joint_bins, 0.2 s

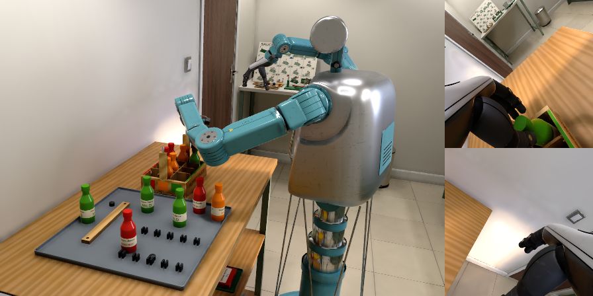R joints 127 57 -101 115 80 -77 60, 493 -244 323, 0 0 -100, 100 0 0, 96, tips 15 -12 123, 21 106 124, 4 106 125. L joints 60 39 -48 92 80 -75 -30, 521 165 129, 1 1 -100, -36 93 1, 33, tips 15 -23 125, 21 -70 125, 4 -71 125. Torso joints 344. Base. Camera -379 1369 664, 51 -79 -33, -83 -55 4

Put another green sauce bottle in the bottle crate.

128 128 128 128 128 128 128 255 128 128 128 128 128 128 128 128 128 130 128 129 129 129 126 130 90 128 128 128 128 128 128 128 128 128 128 128 128 128
